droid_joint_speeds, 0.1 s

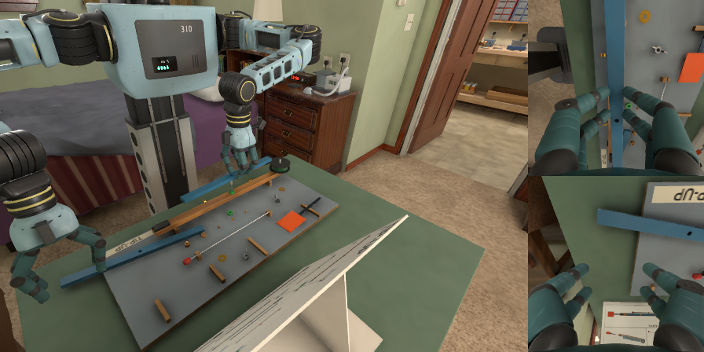R joints 75 86 -95 109 75 -58 -63, 446 -417 867, 26 0 -97, 0 100 0, 69, tips 19 -43 128, 19 42 128, -19 42 128, -19 -43 128. L joints 88 19 -103 104 -95 77 87, 390 4 893, 0 0 -100, 100 2 0, 15, tips 18 16 131, 19 -15 131, -19 -15 131, -19 17 132. Torso joints 709. Base. Camera 883 -379 1274, -60 58 -54, 68 73 3

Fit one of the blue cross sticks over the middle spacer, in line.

[0.00, 0.00, 0.00, -0.01, 0.00, 0.00, 0.00, 0.38, 0.000, 0.000, 0.000, 0.000, 0.000, 0.000, 0.000, 0.000, 0.000, 0.000, 0.000, 0.000, -0.03, -0.02, -0.02, 0.00, -0.03, -0.02, 0.03, 1.00, 0.000, 0.000, 0.000, 0.000, 0.000, 0.000, 0.000, 0.000, 0.000, 0.000, 0.000, 0.000, 0.000, 0.000, 0.000, 0.00]
